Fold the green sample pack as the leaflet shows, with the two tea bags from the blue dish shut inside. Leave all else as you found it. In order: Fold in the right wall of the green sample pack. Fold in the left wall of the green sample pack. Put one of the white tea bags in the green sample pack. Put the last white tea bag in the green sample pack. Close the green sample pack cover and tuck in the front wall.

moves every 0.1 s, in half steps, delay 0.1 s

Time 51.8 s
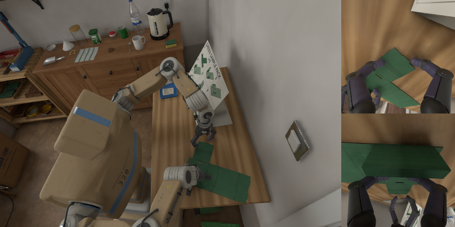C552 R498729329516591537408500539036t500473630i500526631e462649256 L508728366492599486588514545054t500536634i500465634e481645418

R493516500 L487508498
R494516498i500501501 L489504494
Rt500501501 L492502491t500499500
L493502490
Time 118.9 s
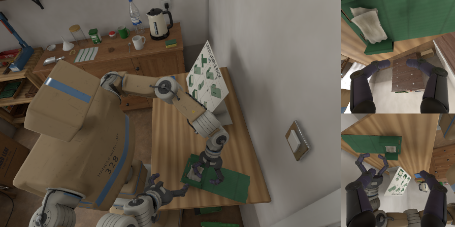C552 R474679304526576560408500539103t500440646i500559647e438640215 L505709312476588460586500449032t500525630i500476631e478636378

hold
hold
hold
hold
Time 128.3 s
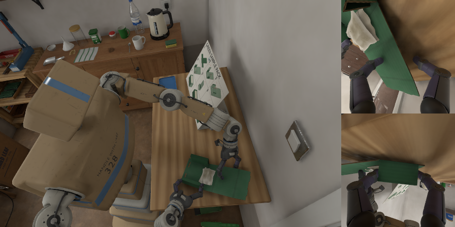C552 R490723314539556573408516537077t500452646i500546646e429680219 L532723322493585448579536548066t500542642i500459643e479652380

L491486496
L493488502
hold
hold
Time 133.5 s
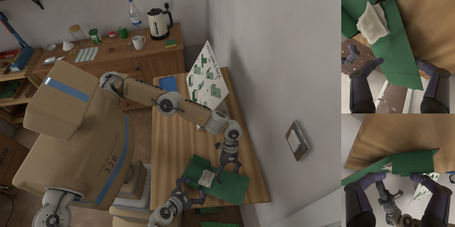C552 R495719310553559561428494569050t500466631i500533630e431679219 L529718317488586451583536542066t500542642i500459643e477653376

Ri500501504 L476450515509516502500
R497512500 L472452517510520500500
Ri500501504 L480470513
Ri500501504 L490488507
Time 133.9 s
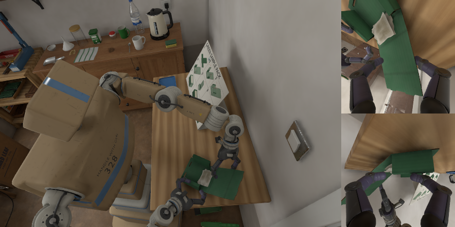C552 R495719310553559561428494569050t500466631i500533630e431679219 L525709319482589458588534534067t500542642i500459643e477645375

Ri500501504 L494496505500502500500
Ri500501505
hold
hold
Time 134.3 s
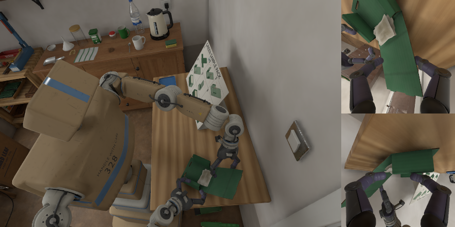C552 R495719310553559561428494569050t500466631i500533632e431679219 L525709319481589458588534533067t500542642i500459643e477644375

hold
Lt500499499
Ri500501503
hold
hold
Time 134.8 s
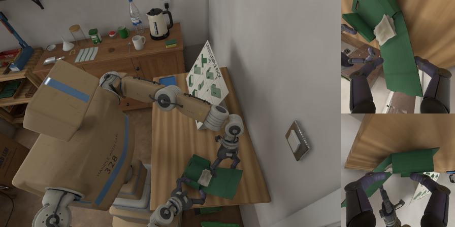C552 R495719310553559561428493569050t500467631i500533633e431679219 L525709319481589458588534533067t500542642i500459643e477644375

Ri500501502 L484482511504512498500t500499500
L471468518508524496500
L465466524508528493500
L465472524504528491500
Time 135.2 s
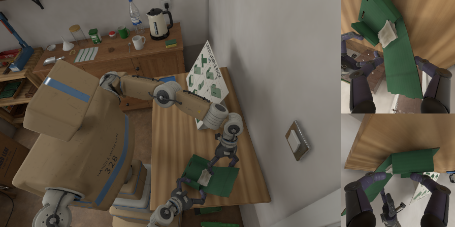C552 R495719310553559561428493569050t500467631i500533632e431679219 L522705321479591464592531524067t500542642i500459643e477639376

L466476525503528490500
L466478525501530488500t500498501
L466484525501530488500
L465488526500530490500e496468519
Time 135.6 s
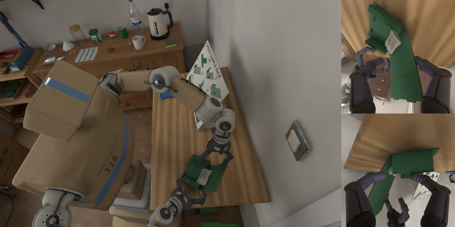C552 R495719310553559561428494569050t500467631i500533632e431679219 L515701326479593470597523505067t500542642i500459643e477624382

L466492525498526489500e498472523
Ri500501502 L470494520498522489500e499478524
L471496518497520490500t500497499e499482524
Rt500498501 L471498518497522490500t500496499e501486528
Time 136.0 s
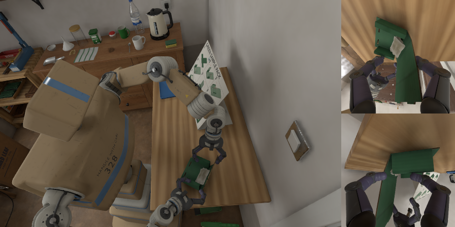C552 R495719310553559561428494569048t500468630i500533632e431679219 L509700330482594472598514486068t500543643i500459643e476617388

R497514500496496499500 L468498523495524486500e501482538
R499514502497490500500t500497502i500502502 L462496527495526484500e500480547
R499516504500480503500 L465498524495518486500t500496499e500486543
R501516506502474504500 L475498516498508493500e502496527
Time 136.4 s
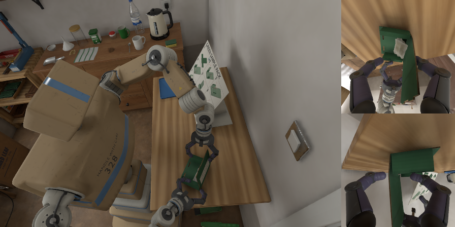C552 R496719311550559564425492566051t500466632i500533632e431679219 L502700335487595472595503469066t500541642i500459643e476612397

R499514504503476502500t500501500 L487498508498504499500
R498514503503478502500 Lt500499500
R498514503502480504500
R498514506500480503500 Lt500500501
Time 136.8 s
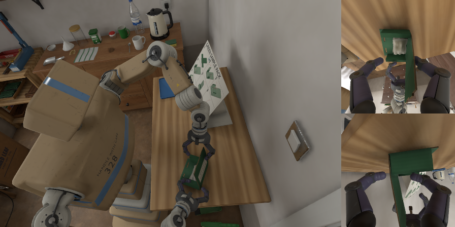C552 R496719312536557574415487551051t500466632i500533632e433677219 L500700336488595471594501466064t500540642i500459643e476611401

R498514506500480503500i500501503
R498514506503480502500 Lt500501500
R498514506503478502500
R498514506502480501500
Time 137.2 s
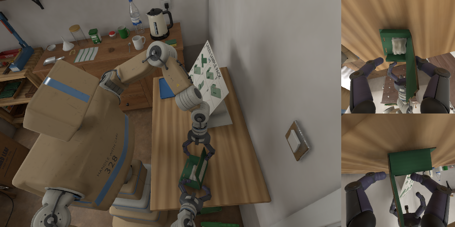C552 R497720313523554581409482538050t500467632i500533632e437676222 L500700336488595471594502466066t500541642i500459643e476611401

R496514505499488502500
R495512504
hold
hold
